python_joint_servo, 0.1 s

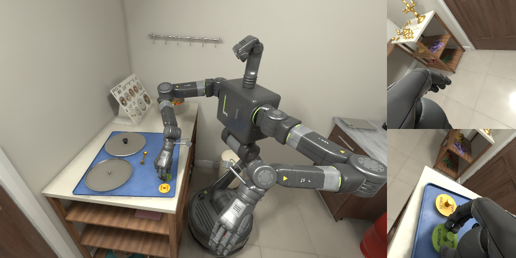R joints 85 23 -108 102 49 -45 55, 446 36 28, 0 0 -100, 72 70 0, 28, tips 15 26 124, 24 68 126, 6 68 125, -10 40 66, -22 39 60. L joints 86 97 -85 124 62 -66 53, 378 453 167, 0 0 -100, -94 -34 0, 96, tips 15 12 123, 21 -106 124, 4 -106 125, -13 -107 122, -28 -104 102. Torso joints 328. Base. Camera 620 681 747, -37 -75 -55, -91 41 5
right.servo_j([1.485, 0.393, -1.880, 1.784, 0.851, -0.790, 0.960])
right.gripper.move(0.028)
right.move_thumb(0.015, 0.026, 0.124)
right.move_index(0.024, 0.068, 0.126)
right.move_middle(0.006, 0.068, 0.125)
right.move_ring(-0.010, 0.040, 0.066)
right.move_little(-0.022, 0.039, 0.060)
left.servo_j([1.504, 1.691, -1.479, 2.164, 1.083, -1.146, 0.929])
left.gripper.move(0.096)
left.move_thumb(0.015, 0.012, 0.123)
left.move_index(0.021, -0.106, 0.124)
left.move_middle(0.004, -0.106, 0.125)
left.move_ring(-0.013, -0.107, 0.122)
left.move_little(-0.028, -0.104, 0.102)
torso.move(0.328)
base.move(0.000, 0.000, 0.000)

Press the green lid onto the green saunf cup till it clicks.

right.gripper.move(0.017)
right.move_thumb(0.015, 0.031, 0.124)
right.move_index(0.024, 0.062, 0.126)
right.move_middle(0.006, 0.063, 0.125)
right.move_little(-0.021, 0.040, 0.059)
